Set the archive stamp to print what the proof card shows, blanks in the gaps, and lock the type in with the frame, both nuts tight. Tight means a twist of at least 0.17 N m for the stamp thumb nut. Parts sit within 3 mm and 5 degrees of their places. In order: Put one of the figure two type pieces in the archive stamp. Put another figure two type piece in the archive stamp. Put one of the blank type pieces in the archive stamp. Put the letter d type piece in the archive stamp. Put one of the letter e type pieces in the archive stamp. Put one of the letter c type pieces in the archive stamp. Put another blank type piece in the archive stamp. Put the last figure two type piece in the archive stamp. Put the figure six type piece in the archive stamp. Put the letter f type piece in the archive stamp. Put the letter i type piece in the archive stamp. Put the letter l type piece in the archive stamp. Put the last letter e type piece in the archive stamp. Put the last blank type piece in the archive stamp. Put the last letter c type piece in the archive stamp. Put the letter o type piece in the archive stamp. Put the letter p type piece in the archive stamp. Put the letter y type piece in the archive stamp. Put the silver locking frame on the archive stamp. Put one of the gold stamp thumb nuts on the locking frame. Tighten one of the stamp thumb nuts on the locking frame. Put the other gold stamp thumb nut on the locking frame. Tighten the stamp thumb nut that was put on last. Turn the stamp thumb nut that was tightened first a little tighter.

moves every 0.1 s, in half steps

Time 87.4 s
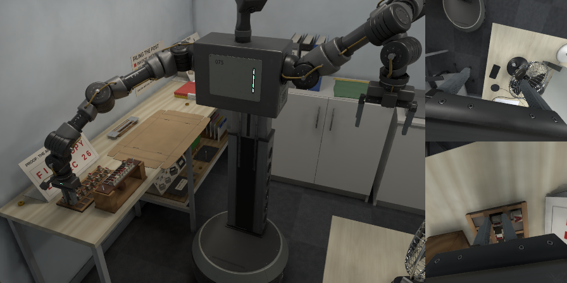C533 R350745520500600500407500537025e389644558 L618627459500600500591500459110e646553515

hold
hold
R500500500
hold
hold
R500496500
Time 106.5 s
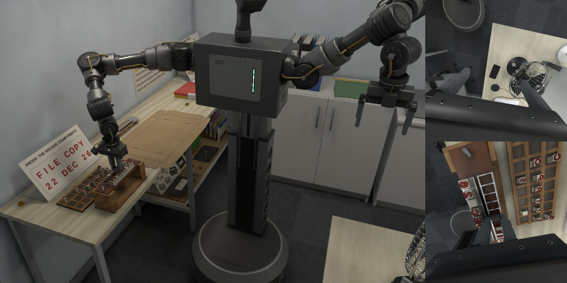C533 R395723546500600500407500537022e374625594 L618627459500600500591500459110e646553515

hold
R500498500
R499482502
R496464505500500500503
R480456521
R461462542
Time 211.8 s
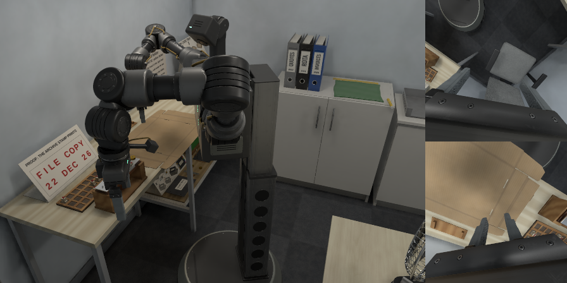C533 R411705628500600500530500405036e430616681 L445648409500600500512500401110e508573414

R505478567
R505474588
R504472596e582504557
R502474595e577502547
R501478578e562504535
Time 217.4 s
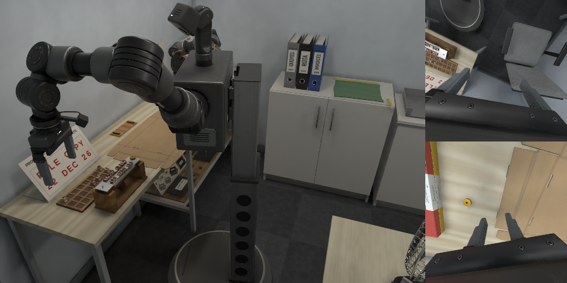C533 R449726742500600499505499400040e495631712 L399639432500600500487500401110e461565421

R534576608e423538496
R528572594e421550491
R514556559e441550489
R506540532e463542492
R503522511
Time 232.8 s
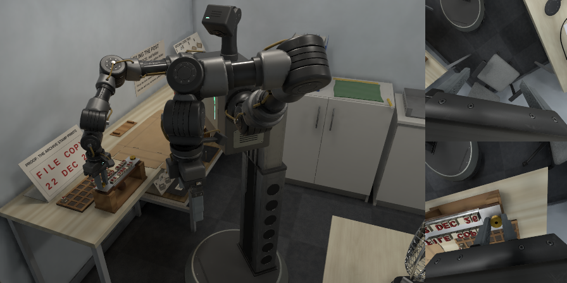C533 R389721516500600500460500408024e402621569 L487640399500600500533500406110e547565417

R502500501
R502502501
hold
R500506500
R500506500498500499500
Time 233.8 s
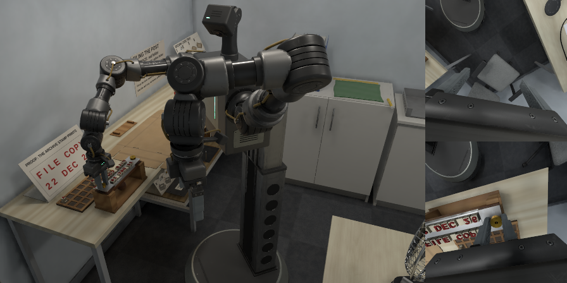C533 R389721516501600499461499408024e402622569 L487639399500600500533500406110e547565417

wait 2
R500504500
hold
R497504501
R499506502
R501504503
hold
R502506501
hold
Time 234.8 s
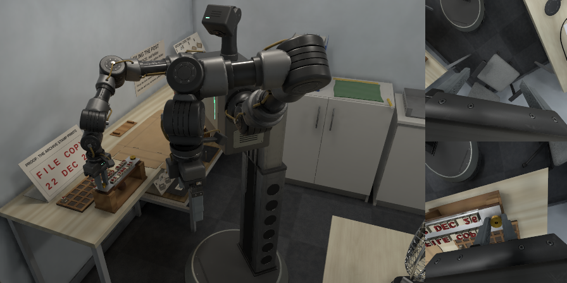C533 R389721516501600499460499408024e402622569 L487639399500600500533500406110e547565417

R504504499
R503504499
R501506498
R501506496
R499504497
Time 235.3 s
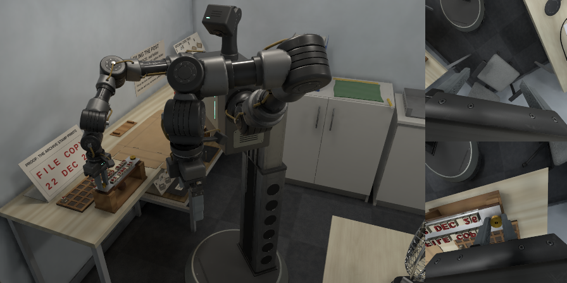C533 R389721516501600499460499408024e402622569 L487639399500600500533500406110e547565417

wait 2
R496506499
R496504501
hold
R495506503
R497506503
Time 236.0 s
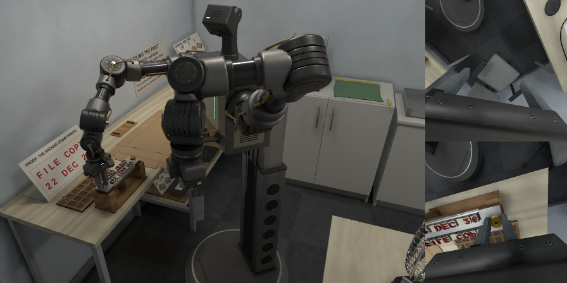C533 R389721516501600499461499408024e402622569 L487639399500600500533500406110e547565417

R498504506
hold
R500506506
R503506505
R504504506
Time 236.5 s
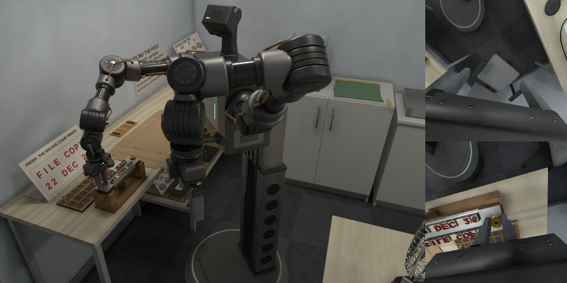C533 R389721516501600498461499408024e402622570 L487639399500600500533500406110e547565417

hold
R507506504
R506506502
R506506500
R507504498
R508504496
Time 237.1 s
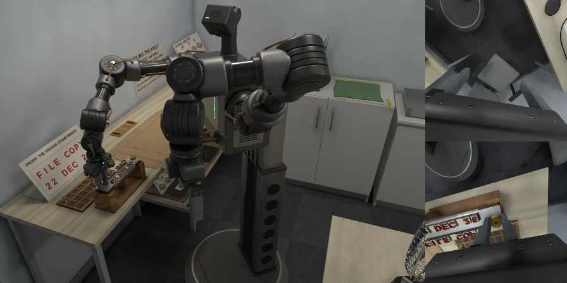C533 R389722516501600499460499408024e402621570 L487639399500600500533500406110e547565417

R508506494
R506506494501498498500
R505504491
R506504489
R504504487
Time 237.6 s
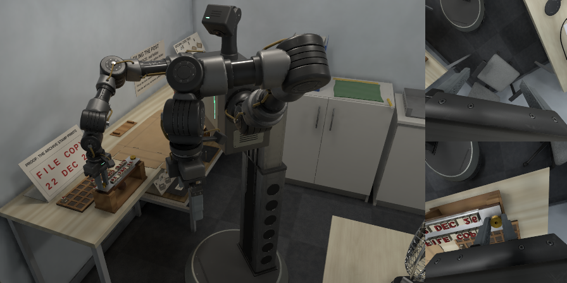C533 R389722516501600500461500408024e402622568 L487639399500600500533500406110e547565417

R502504488
R501504492
R501504496
R500504500
hold
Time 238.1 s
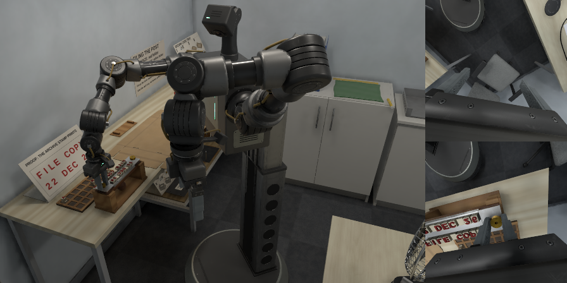C533 R389722516501600500461500408024e402622568 L487639399500600500533500406110e547565417

R499506502
R499504502
R499504502500502500500
hold
R499506504
R497506503
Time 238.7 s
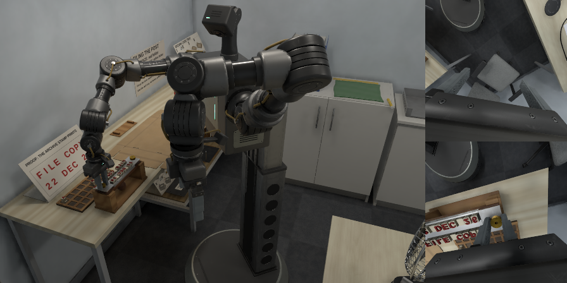C533 R389722516501600499461500408024e402622569 L487639399500600500533500406110e547565417

hold
R494504506
hold
R495506509
R495506509
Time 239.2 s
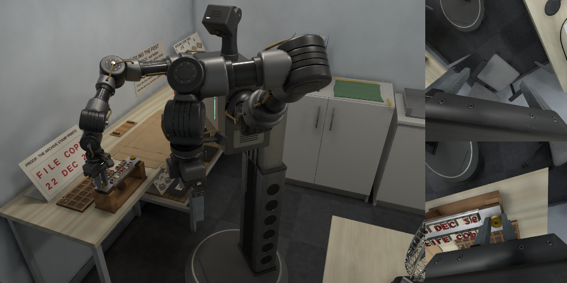C533 R388722516501600499461499408024e402622569 L487639399500600500533500406110e547565417

R494506511
R496506513
R495506515
R500500500500500500500 B500500500
hold
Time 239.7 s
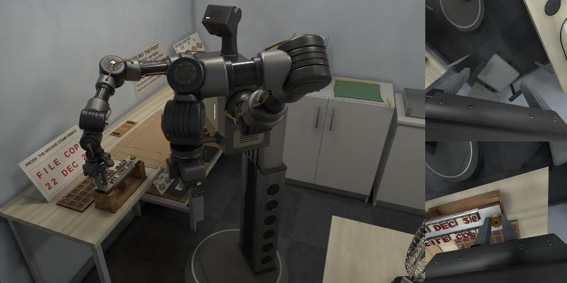C533 R388722517501600499461499408023e401622570 L487639399500600500533500406110e547565417

hold
hold
hold
R498500499502548501500
R498500499504594501500
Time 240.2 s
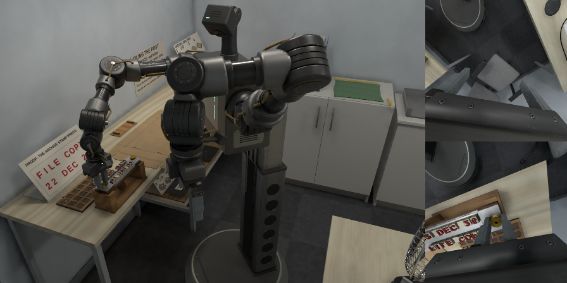C533 R388722517501600499443500418023e401622570 L487639399500600500533500406110e547565417

R498500499502620501500
R498500499502624501500
R498500499500624500500
R498500499500624500500e497516503
R498500499500624500500e498502499
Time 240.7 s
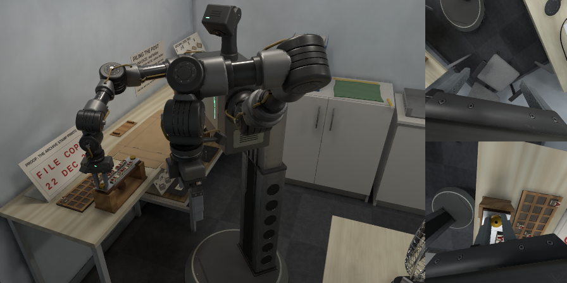C533 R388722516500600500400500509023e401629571 L487639399500600500533500406110e547565417

R498500499500624500500e498504499
R500500500500624500500e499504502
R500500500500622500500e500498500
R499500502500624500500e498498499
R499500502500624500500e499502502
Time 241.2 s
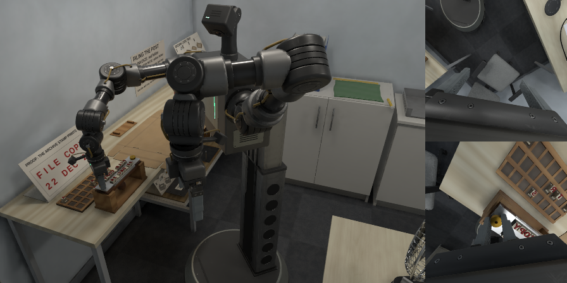C533 R388722517500600500460500592023e400629572 L487639399500600500533500406110e547565417

R500500500501624498500e499502497
R500500500501618498500e499500497
R500500500500592500500
R500500500500564500500e498500499
R500500500500546500500e501492498
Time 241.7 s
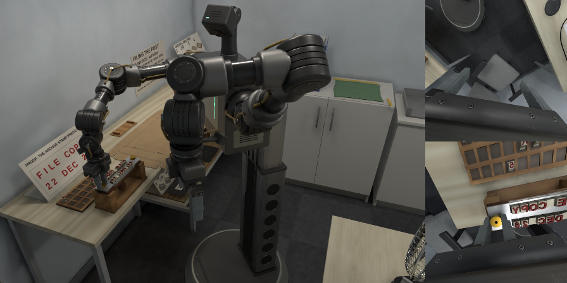C533 R388722517500600500537500593023e400630572 L487639399500600500533500406110e547565417

R500500500500542500500
R500500500500540500500
R500500500500546500500
R500500500500572500500e498500499
R502500501500602500500e499490497
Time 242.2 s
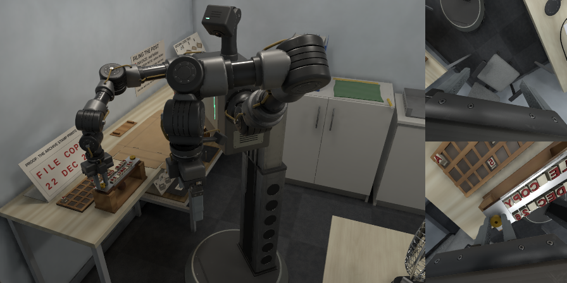C533 R388722517500600500577500564022e400630572 L487639399500600500533500406110e547565418

R502500501500618500500e498496499
R502500501501622498500e498500499
R500500500501624498500e501500498
R500500500500626500500e498502499
R500500500500624500500e500500500
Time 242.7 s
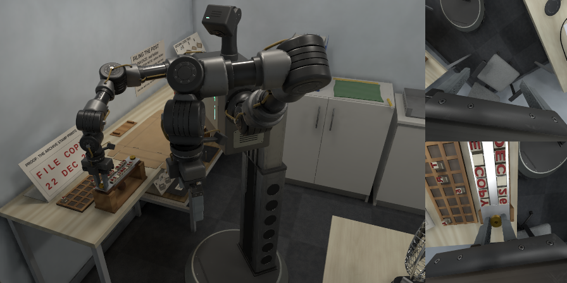C533 R388722517500600500594500465022e400629572 L487639399500600500533500406110e547565417

R500500500501624498500e498506499
R500500500501622498500
R500500500500616500500
R500500500500578500500
R500500500500534500500
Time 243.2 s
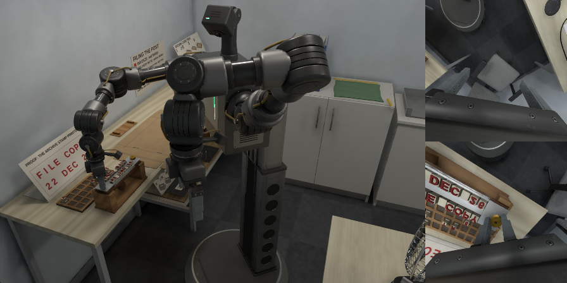C533 R388722517500600500534500406022e400633572 L487639399500600500533500406110e547565418

hold
hold
R500500500500500500515
R500500500500500500512
hold
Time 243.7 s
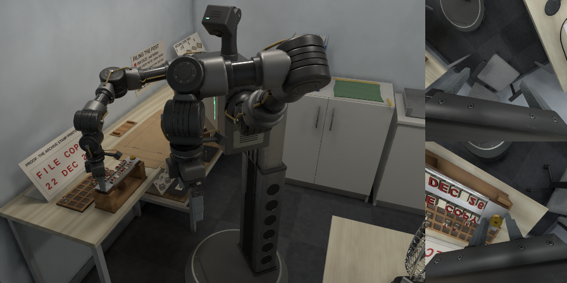C533 R388722516500600500533500406037e400634572 L487639399500600500533500406110e547565418

hold
R500500500500492500500
R500500500500452500500e503482497
R500498500500406500500
R499496502500380500500
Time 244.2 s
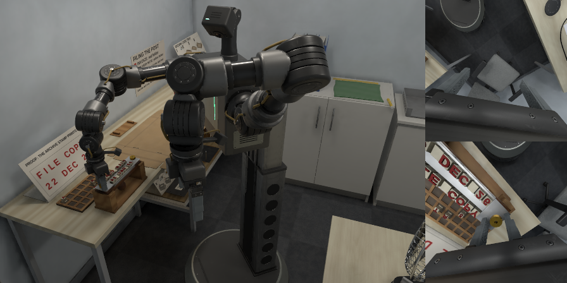C533 R388722516500600500569500427034e400631572 L487639399500600500533500406110e547565418

R500496500498372499500
R499498502498372499500e504464493
R499498502500372500500
R499498502499372502500
R502498501500374500500
